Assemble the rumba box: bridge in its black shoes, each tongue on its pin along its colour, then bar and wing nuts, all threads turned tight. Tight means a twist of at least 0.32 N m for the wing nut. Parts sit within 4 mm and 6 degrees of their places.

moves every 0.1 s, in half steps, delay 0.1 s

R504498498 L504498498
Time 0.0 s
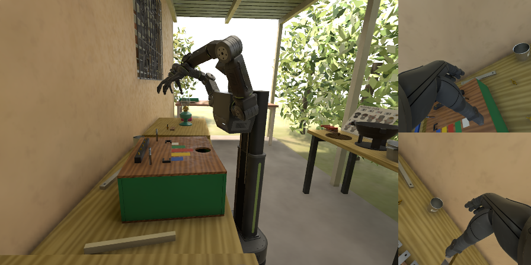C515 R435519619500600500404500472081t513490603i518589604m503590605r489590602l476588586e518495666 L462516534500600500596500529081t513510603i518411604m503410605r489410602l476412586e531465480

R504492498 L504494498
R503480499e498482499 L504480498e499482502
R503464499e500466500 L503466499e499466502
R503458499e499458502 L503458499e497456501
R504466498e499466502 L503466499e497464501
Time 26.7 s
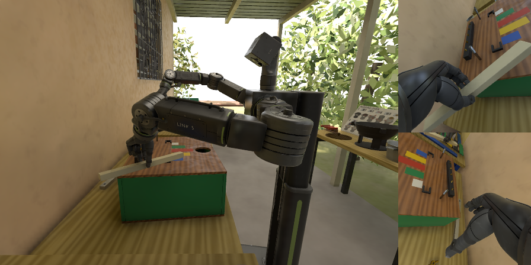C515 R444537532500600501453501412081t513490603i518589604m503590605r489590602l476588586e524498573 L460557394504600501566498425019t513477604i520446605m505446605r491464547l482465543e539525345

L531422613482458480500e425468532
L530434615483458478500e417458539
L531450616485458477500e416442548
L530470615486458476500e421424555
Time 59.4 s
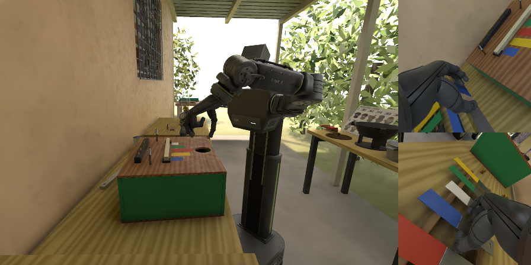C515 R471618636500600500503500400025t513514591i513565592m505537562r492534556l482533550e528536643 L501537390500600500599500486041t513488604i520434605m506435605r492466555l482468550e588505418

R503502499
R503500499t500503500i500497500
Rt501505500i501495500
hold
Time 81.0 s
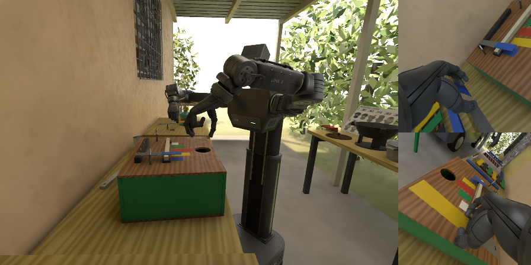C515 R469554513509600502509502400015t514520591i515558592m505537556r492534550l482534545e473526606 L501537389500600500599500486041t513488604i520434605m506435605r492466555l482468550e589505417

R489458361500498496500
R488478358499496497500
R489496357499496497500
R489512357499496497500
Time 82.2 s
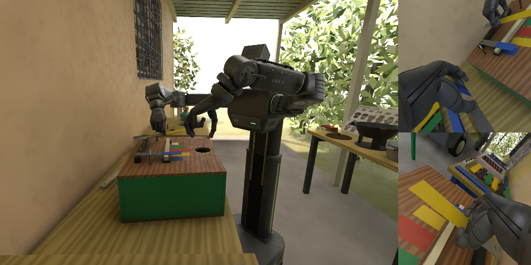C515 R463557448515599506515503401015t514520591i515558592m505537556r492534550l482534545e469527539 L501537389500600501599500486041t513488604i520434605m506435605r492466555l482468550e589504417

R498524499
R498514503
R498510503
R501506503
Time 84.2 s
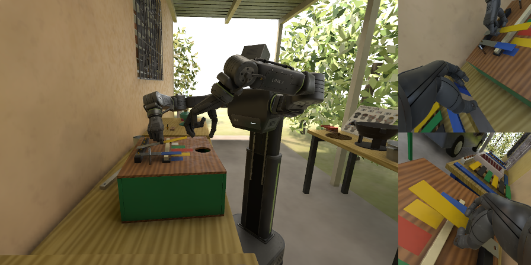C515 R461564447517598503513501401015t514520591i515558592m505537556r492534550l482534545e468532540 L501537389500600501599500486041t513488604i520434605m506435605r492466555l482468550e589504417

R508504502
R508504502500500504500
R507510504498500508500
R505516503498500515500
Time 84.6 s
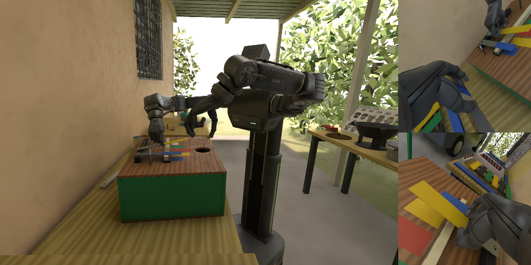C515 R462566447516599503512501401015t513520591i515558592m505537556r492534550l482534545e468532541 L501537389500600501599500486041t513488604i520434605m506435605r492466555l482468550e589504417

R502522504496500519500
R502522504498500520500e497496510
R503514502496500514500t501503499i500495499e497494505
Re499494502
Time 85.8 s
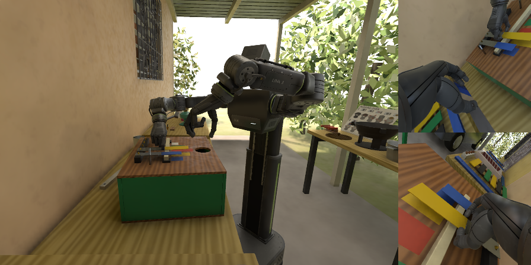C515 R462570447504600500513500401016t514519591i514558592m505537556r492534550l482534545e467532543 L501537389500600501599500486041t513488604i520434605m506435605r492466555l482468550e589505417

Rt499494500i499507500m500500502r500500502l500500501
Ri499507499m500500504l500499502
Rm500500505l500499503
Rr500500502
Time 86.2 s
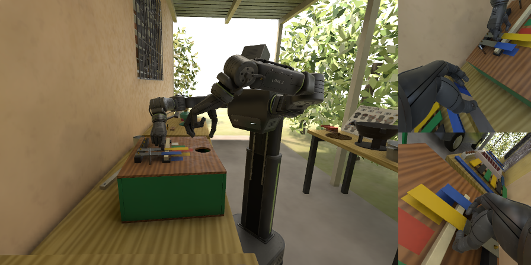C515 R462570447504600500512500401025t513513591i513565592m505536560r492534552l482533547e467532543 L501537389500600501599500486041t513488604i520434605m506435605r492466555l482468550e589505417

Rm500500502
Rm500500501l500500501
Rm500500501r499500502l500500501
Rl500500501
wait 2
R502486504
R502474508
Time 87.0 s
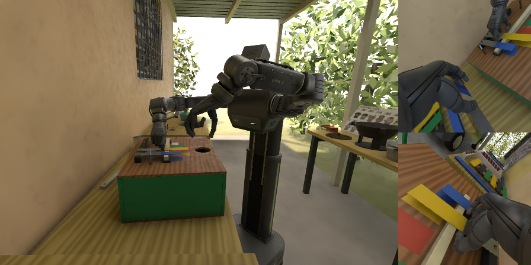C515 R462570447504600500512500401026t513513591i513566591m505536562r491534555l482533550e467532543 L501537389500600501599500486041t513488604i520434605m506435605r492466555l482468550e589505417

R506460534
R507458567
R510470601
R511486627502502501500
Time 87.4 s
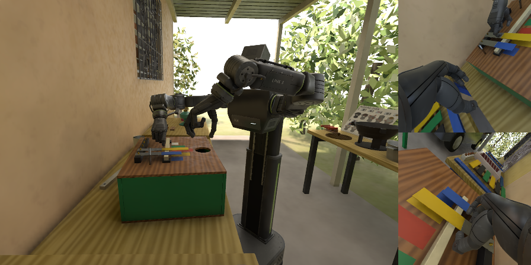C515 R462564453504600500512499401026t513513591i513566591m505536562r491534555l482533550e465529552 L501537389500600501599500486041t513488604i520434605m506435605r492466555l482468550e589505417

R512500642
R511506646502502501500
R512508649
R512508649
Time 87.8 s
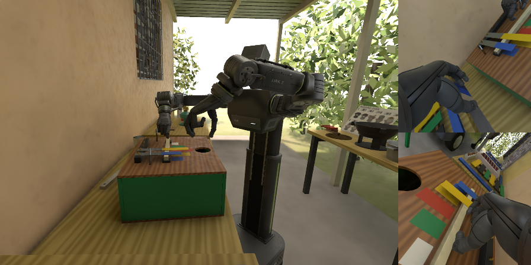C515 R463564472503600500511500401026t513513591i513566591m505536562r491534555l482533550e463530568 L501537389500600501599500486041t513488604i520434605m506435605r492466555l482468550e589505417

R515508648501502498500
R513508647
R515508648503502499500
R513508647
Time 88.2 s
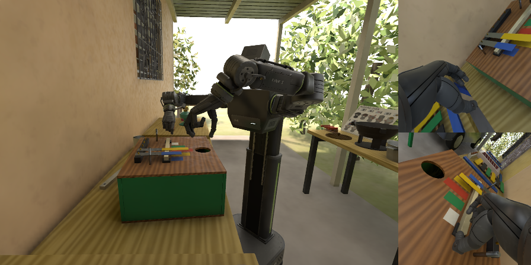C515 R465565499502600499510499400026t513513591i513566591m505536562r491534555l482533550e469530598 L501537389500600501599500486041t513488604i520434605m506435605r492466555l482468550e589505418

R513508647502502501500
R513508647
R513510647
R515512648
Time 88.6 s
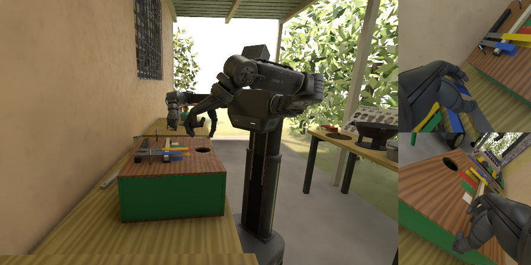C515 R467567522501600500509500400026t513513591i513566591m505536562r491534555l482533550e483527620 L501537389500600501599500486041t513488604i520434605m506435605r492466555l482468550e589505418

R513516647503502499500e613476599
R514522645e619478586
R513528643500502500500e621482574
R513532643500502500500e621484562
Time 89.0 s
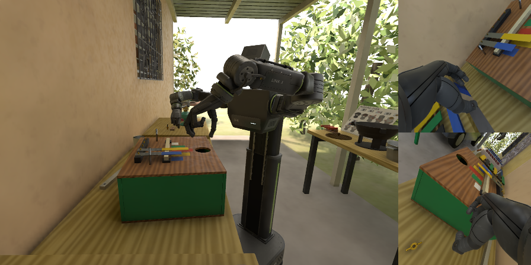C515 R468569543501600500508500400026t513513591i513566591m505536562r491534555l482533550e497523632 L501537389500600501599500486041t513488604i520434605m506435605r492466555l482468550e589505418

R513536643
R513540643
R513544640502502501500
R513546640
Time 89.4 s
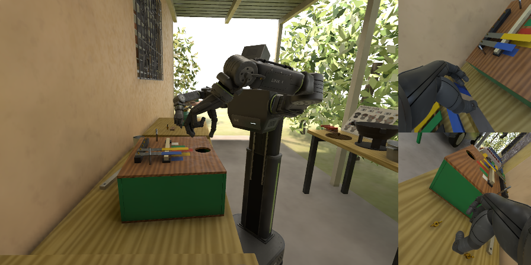C515 R470576568501600500507499400026t513513591i513566591m505536562r491534555l482533550e521521642 L501537390500600500599500486041t513488604i520434605m506435605r492466555l482468550e589505418

R513548640
R513550640
R513550640502502501500
R513550640
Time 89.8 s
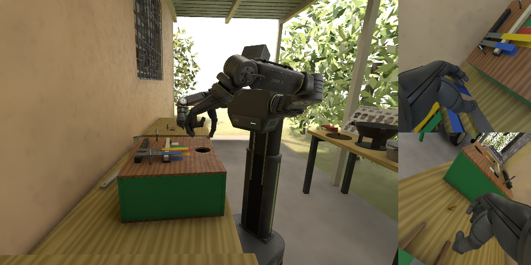C515 R472584591501600499506499400026t513513591i513566591m505536562r491534555l482533550e533522644 L501537389500600500599500486041t513488604i520434605m506435605r492466555l482468550e589505418

R514550638
R514550638e516494500
R513552640503502499500e498484499
R513550640e489484498
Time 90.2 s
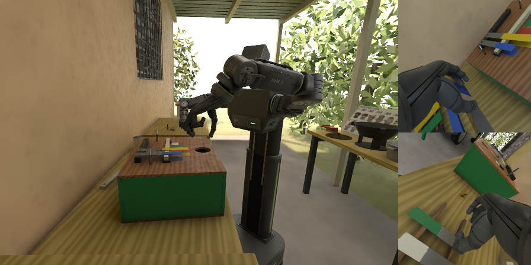C515 R474592613500600499505499400026t513513591i513566591m505536562r491534555l482533550e537522645 L501537390500600500599500486041t513488604i520434605m506435605r492466555l482468550e588505418

R513550640502502501500e478492498
R513550640503502502500e473504498
R513552635
R511556623
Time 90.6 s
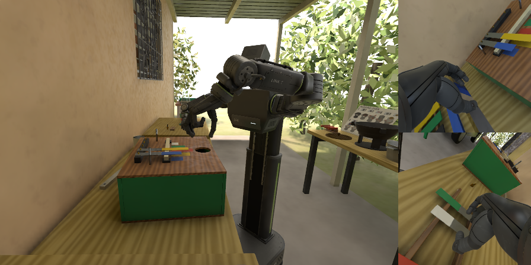C515 R475600635500600499504499400026t513513591i513566591m505536562r491534555l482533550e534523644 L501537390500600500599500486041t513488604i520434605m506435605r492466555l482468550e588505418

R511560599
R508562572
R506556545
R504546525
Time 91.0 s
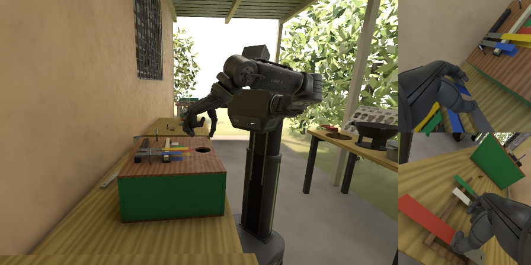C515 R476609649500600499503499400026t513513591i513566591m505536562r491534555l482533550e529529644 L501537390500600500599500486041t513488604i520434605m506435605r492466555l482468550e588505418

R503530511502500501500
hold
hold
hold
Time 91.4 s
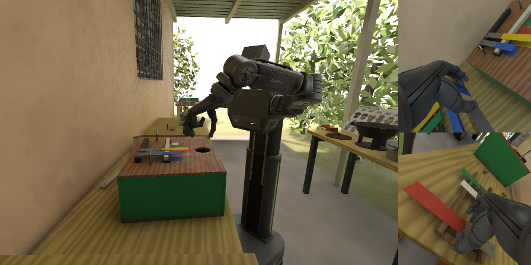C515 R476615652500600500503500400026t513513591i513566591m505536562r491534555l482533550e527534643 L501537390500600500599500486041t513488604i520434605m506435605r492466555l482468550e588505418

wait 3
R504498498
hold
R504498498
hold
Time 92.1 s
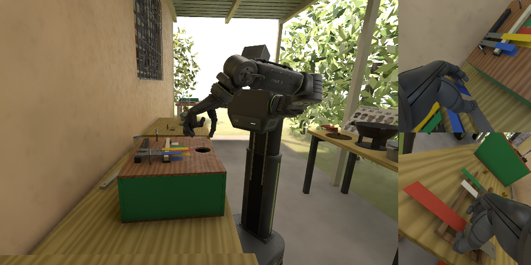C515 R477615652500600500503500400026t513513591i513566591m505536562r491534555l482533550e527533644 L501537390500600500599500486041t513488604i520434605m506435605r492466555l482468550e588505418

hold
R503502499
R503508499
R504512498
R504516498500502500500
R504514498
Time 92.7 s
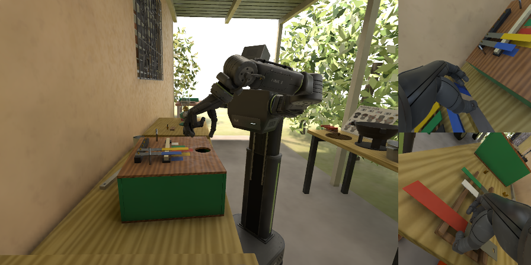C515 R477617652500600500503500400026t513513591i513566591m505536562r491534555l482533550e527535643 L501537390500600500599500486041t513488604i520434605m506435605r492466555l482468550e588505418

R505514499
hold
hold
R503500499
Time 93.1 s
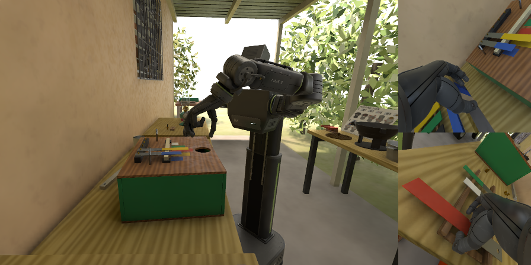C515 R477619651500600500502500400026t513513591i513566591m505536562r491534555l482533550e527536643 L501537390500600500599500486041t513488604i520434605m506435605r492466555l482468550e588505418

Rt500502500i500497500
Rt501505500i501495500
hold
Ri501495500
Rt500497500i501495500
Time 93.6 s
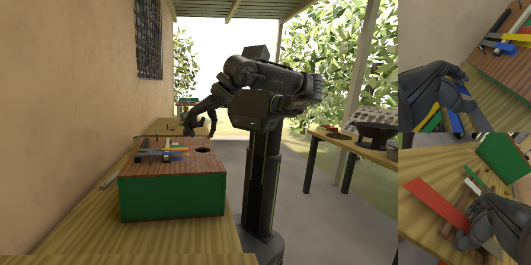C515 R477619651500600500502500400019t514517591i514561591m505536562r491534555l482533550e527536643 L501537390500600500599500486041t513488604i520434605m506435605r492466555l482468550e588505418

Ri500495500
Rt500499500i500499500
Rt500504499i500497499m500500499r500500499
Rt501508498i501495498m500500497r500500497l501500498
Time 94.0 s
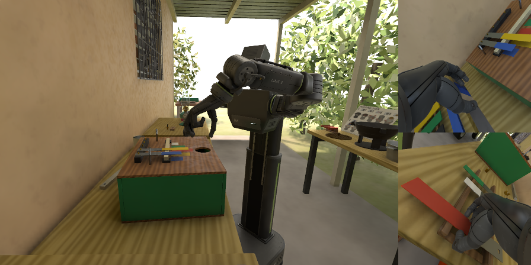C515 R477619651500600500502500400020t514514591i514557592m505536562r491534555l482533550e527536643 L501537390500600500599500486041t513488604i520434605m506435605r492466555l482468550e588505418

Rt501508498i501494497
Ri501494498m500500497
R503494499t500504500i501496499m500500497r500500498l501500498
R503484499r500500498
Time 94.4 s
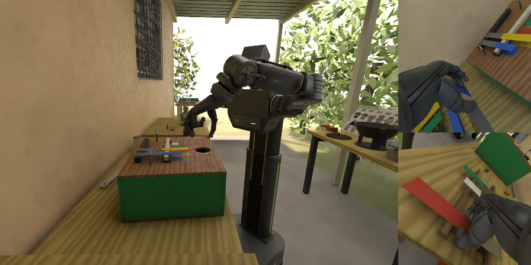C515 R477619651500600500502500400015t514519590i515556591m505537559r491534553l482533548e527536643 L501537390500600500599500486041t513488604i520434605m506435605r492466555l482468550e588505418

R503472499t500503499m500500498
R503462499
R503462499r500501499l500501499
R503468499
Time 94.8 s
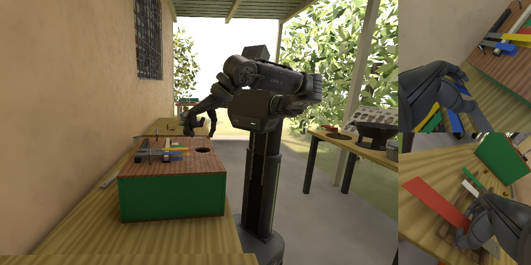C515 R477615651500600500503500400015t514519591i515557592m505537556r491534551l483533546e528533644 L501537390500600500599500486041t513488604i520434605m506435605r492466555l482468550e588505418

hold
R502488501
hold
hold
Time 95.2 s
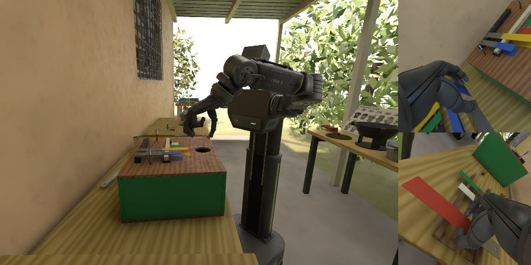C515 R477612651500600500502500400015t514519591i515557592m505537556r492535550l482534545e529531644 L501537390500600500599500486041t513488604i520434605m506435605r492466555l482468550e588505418

R503498499
hold
R502496492
R501490482e502482501
R499480462e510474503
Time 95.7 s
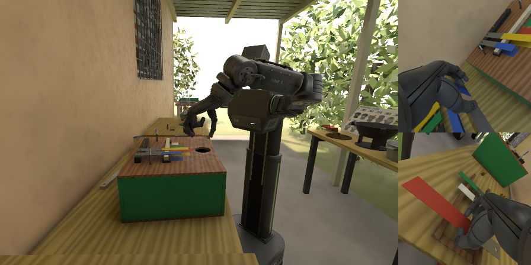C515 R477611650500600500503500400015t514519591i515557592m505537556r492535550l482534545e529531644 L501537390500600500599500486041t513488604i520434605m506435605r492466555l482468550e588505418

R496468435501498498500e515462502 Le500502500
R497456407e524456503
R494446388499498497500e521450501
R494442376499498497500
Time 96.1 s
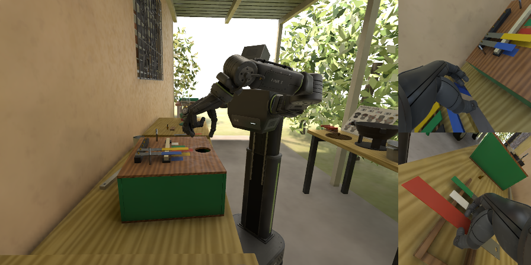C515 R476605638501600501503501400015t514519591i515557592m505537556r492535550l482534545e532523644 L501537390500600500599500486041t513488604i520434605m506435605r492466555l482468550e588505418

R495440371
R494438369499498497500
R492438368
R492438368499500497500
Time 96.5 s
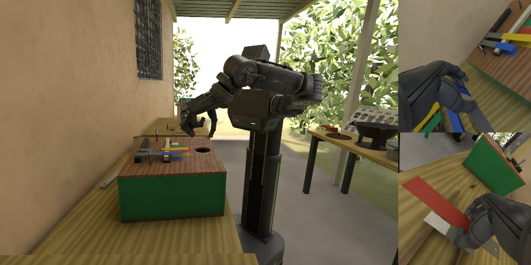C515 R475597620502600502504502400015t514519591i515557592m505537556r492535550l482534545e534518644 L501537390500600500599500486041t513488604i520434605m506435605r492466555l482468550e588505418

R494438369499500497500
R494438369499498497500
R494440369499498497500
R492440368498498496500
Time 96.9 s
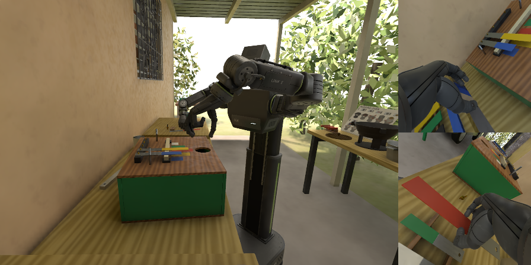C515 R473586596504600503505503400015t514519591i515557592m505537556r492535550l482534545e529511643 L501537390500600500599500486041t513488604i520434605m506435605r492466555l482468550e588505418

R492440368
R492438368499498497500
R492438368499498497500
R494438369
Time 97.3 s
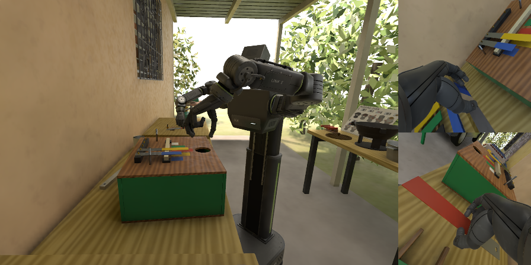C515 R471578577506600503506503400015t514519591i515557592m505537556r492535550l482534545e522510641 L501537390500600500599500486041t513488604i520434605m506435605r492466555l482468550e588505418

R494438369499500497500
R492438368499500497500
R492438368498498496500
R492438368
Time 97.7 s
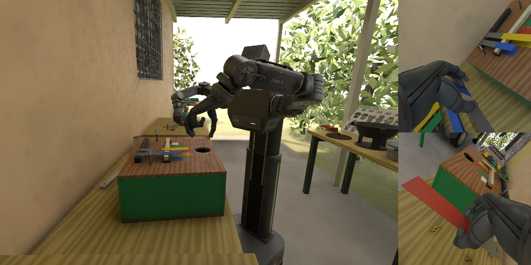C515 R470567553508600504507504400015t514519591i515557592m505537556r492535550l482534545e504513635 L501537389500600500599500486041t513488604i520434605m506435605r492466555l482468550e589505418

R492438368
R492438368499500497500
R491438369499500497500
R494438369499500497500
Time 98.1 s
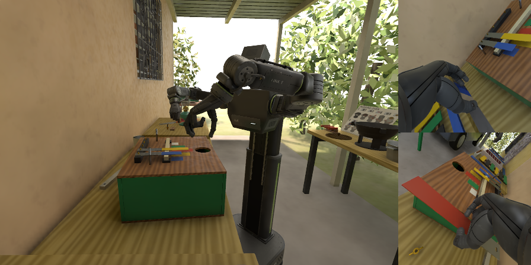C515 R468557532510599504509503400015t514519591i515557592m505537556r492535550l482534545e485525622 L501537389500600500599500486041t513488604i520434605m506435605r492466555l482468550e589505418

R494440369499500497500e399554361
R495444367499498497500e414524359
R494452364e429490361
R495464362501498498500e443468364
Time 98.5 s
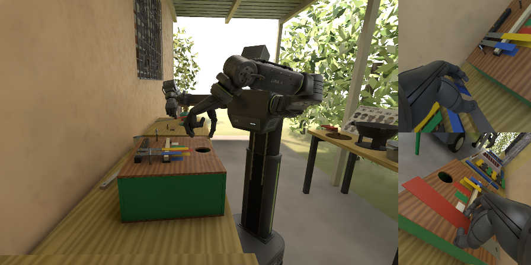C515 R466548510512599504509503400015t514519591i515557592m505537556r492535550l482534545e470531599 L501537389500600500599500486041t513488604i520434605m506435605r492466555l482468550e589505418

R495478360e457458368 Le496500500
R492494360500498500500e470452373 Le496502500
R491512362500498500500e480460377
R490526364e489476377
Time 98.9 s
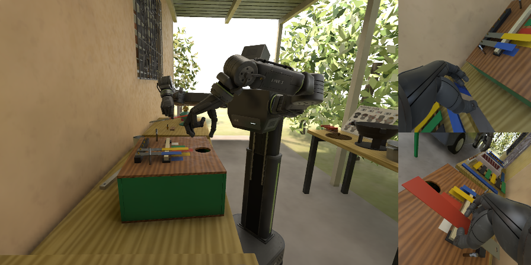C515 R465546490513599506510504401015t514519591i515557592m505537556r492535550l482534545e464526583 L501537389500600500599500486041t513488604i520434605m506435605r492466555l482468550e589505417

R489538366498500499500e496494372
R491546374498500499500
R492552388498500499500
R494552415
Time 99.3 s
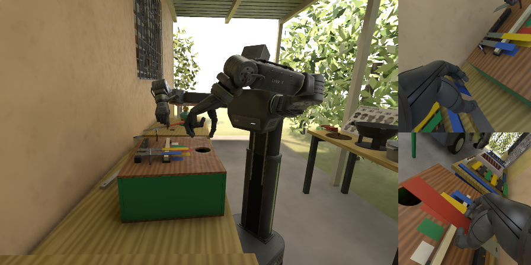C515 R463553466515599506511505401015t514519591i515557592m505537556r492535550l482534545e463524558 L501537389500600500599500486041t513488604i520434605m506435605r492466555l482468550e589505417

R496548449500500500500
R497538477
R499528495
R499518502497500501500
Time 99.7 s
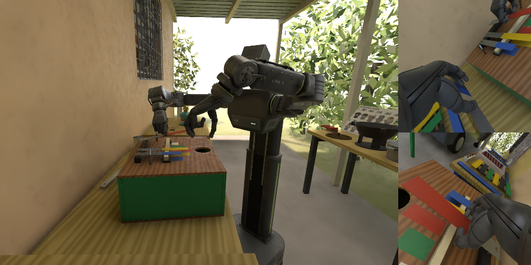C515 R463559459515599507511505401015t514519591i515557592m505537556r492535550l482534545e465527551 L501537389500600500599500486041t513488604i520434605m506435605r492466555l482468550e589505417

R501512503
hold
R501504503
hold
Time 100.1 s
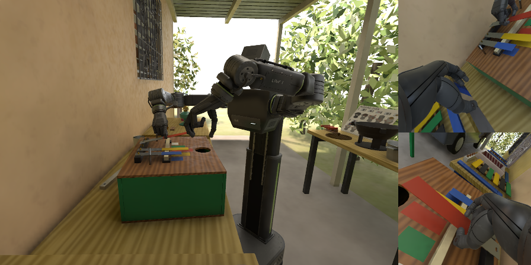C515 R463561459515599506511504401015t514519591i515557592m505537556r492535550l482534545e465528552 L501537389500600501599500486041t513488604i520434605m506435605r492466555l482468550e589505417

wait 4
R501498503
R500498504
hold
hold
hold
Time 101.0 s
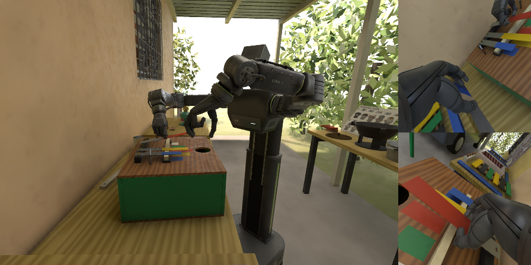C515 R463562459515599506511504401015t514519591i515557592m505537556r492535550l482534545e464528552 L501537389500600501599500486041t513488604i520434605m506435605r492466555l482468550e589505417

R497504505
R492510505502498501500
R492514505
R495514504
R501512503
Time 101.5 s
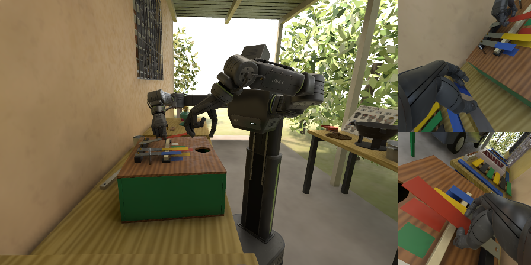C515 R461563460515599506512505401015t514519591i515557592m505537556r492535550l482534545e464529552 L501537389500600500599500486041t513488604i520434605m506435605r492466555l482468550e589505417

R505508503499500502500
R507504504
R507504504500500504500
R505510503499500509500
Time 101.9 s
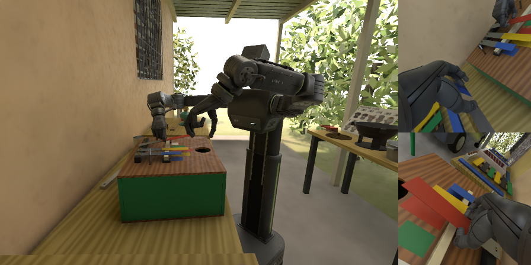C515 R462565460514599506512505401015t514519591i515557592m505537556r492535550l482534545e464530552 L501537389500600501599500486041t513488604i520434605m506435605r492466555l482468550e589505417

R505518503498500515500
R505522503498500520500
R503522502498500520500
R503516502496500514500
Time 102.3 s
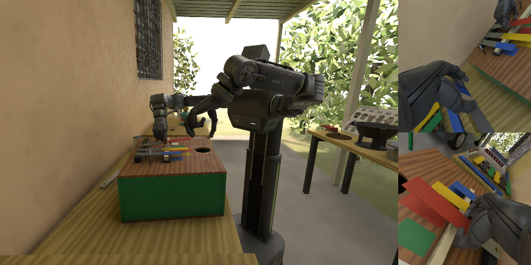C515 R462567460508600506512505401015t514519591i515557592m505537556r492535550l482534545e464530554 L501537389500600501599500486041t513488604i520434605m506435605r492466555l482468550e589505417

hold
hold
hold
hold
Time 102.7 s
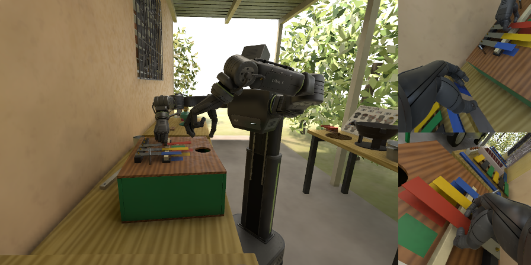C515 R462570460502600504512504401015t514519591i515557592m505537556r492535550l482534545e464531555 L501537389500600501599500486041t513488604i520434605m506435605r492466555l482468550e589505417

Rt500501499i500498499
Rt501500500i500499500
Rt500499500i500501500
Rt500498500i500502500
Rt500497500i500503500
Rt499494500i499508500m500500503r500500502l500500501
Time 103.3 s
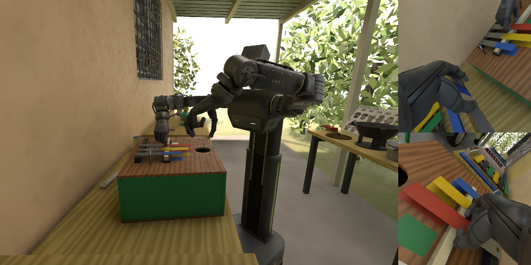C515 R462570460502600504512504401018t514517591i515559592m505537556r492535550l482534545e464531555 L501537389500600500599500486041t513488604i520434605m506435605r492466555l482468550e589505417

Rt499496500m500500504r500499504
Rt499498499m500500505r500499504l500500501
Rl500500501
Ri499500500m500500502r500500502l500500501
